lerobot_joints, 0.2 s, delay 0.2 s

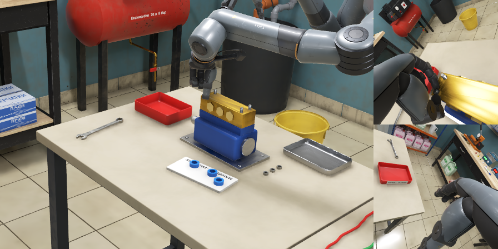R joints 10 10 -17 135 -1 -106 22, 480 -175 263, 0 0 -100, 100 0 0, 96, tips 17 -13 122, 29 106 123, 6 107 125, -18 107 121. L joints 43 51 -42 86 95 -70 -56, 592 182 139, -1 0 -100, -10 99 0, 4, tips 17 -29 107, 25 -56 109, 6 -43 74, -13 -40 67. Torso joints 737. Base. Camera 634 1745 787, 0 -90 -43, -100 -3 5
{"right_j1.pos": 9.7, "right_j2.pos": 9.6, "right_j3.pos": -17.4, "right_j4.pos": 135.1, "right_j5.pos": -1.4, "right_j6.pos": -106.5, "right_j7.pos": 21.9, "right_grip.pos": 100, "right_thumb_x.pos": 16.9, "right_thumb_y.pos": -12.7, "right_thumb_z.pos": 121.9, "right_index_x.pos": 29.1, "right_index_y.pos": 106.0, "right_index_z.pos": 123.5, "right_middle_x.pos": 5.6, "right_middle_y.pos": 107.0, "right_middle_z.pos": 124.6, "right_ring_x.pos": -18.0, "right_ring_y.pos": 106.8, "right_ring_z.pos": 121.1, "left_j1.pos": 42.8, "left_j2.pos": 51.0, "left_j3.pos": -41.8, "left_j4.pos": 86.1, "left_j5.pos": 95.4, "left_j6.pos": -69.7, "left_j7.pos": -55.7, "left_grip.pos": 4, "left_thumb_x.pos": 17.0, "left_thumb_y.pos": -29.3, "left_thumb_z.pos": 107.2, "left_index_x.pos": 24.7, "left_index_y.pos": -55.7, "left_index_z.pos": 109.0, "left_middle_x.pos": 5.6, "left_middle_y.pos": -43.5, "left_middle_z.pos": 74.4, "left_ring_x.pos": -13.1, "left_ring_y.pos": -40.0, "left_ring_z.pos": 66.8, "t1.pos": 736.8, "forward.pos": 0.0, "left.pos": 0.0, "turn_left.pos": 0.0}

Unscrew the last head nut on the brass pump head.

{"right_j1.pos": 9.8, "right_j2.pos": 9.6, "right_j3.pos": -17.4, "right_j4.pos": 135.0, "right_j5.pos": -1.4, "right_j6.pos": -106.4, "right_j7.pos": 21.8, "right_grip.pos": 100, "right_thumb_x.pos": 16.8, "right_thumb_y.pos": -12.7, "right_thumb_z.pos": 121.9, "right_index_x.pos": 29.1, "right_index_y.pos": 105.9, "right_index_z.pos": 123.5, "right_middle_x.pos": 5.6, "right_middle_y.pos": 107.0, "right_middle_z.pos": 124.6, "right_ring_x.pos": -18.0, "right_ring_y.pos": 106.8, "right_ring_z.pos": 121.1, "left_j1.pos": 34.1, "left_j2.pos": 57.8, "left_j3.pos": -43.3, "left_j4.pos": 102.6, "left_j5.pos": 71.3, "left_j6.pos": -52.6, "left_j7.pos": -9.8, "left_grip.pos": 0, "left_thumb_x.pos": 20.2, "left_thumb_y.pos": -48.2, "left_thumb_z.pos": 98.9, "left_index_x.pos": 23.8, "left_index_y.pos": -40.1, "left_index_z.pos": 98.2, "left_middle_x.pos": 5.6, "left_middle_y.pos": -43.6, "left_middle_z.pos": 69.8, "left_ring_x.pos": -13.1, "left_ring_y.pos": -40.0, "left_ring_z.pos": 62.2, "t1.pos": 736.8, "forward.pos": 0.0, "left.pos": 0.1, "turn_left.pos": 0.0}
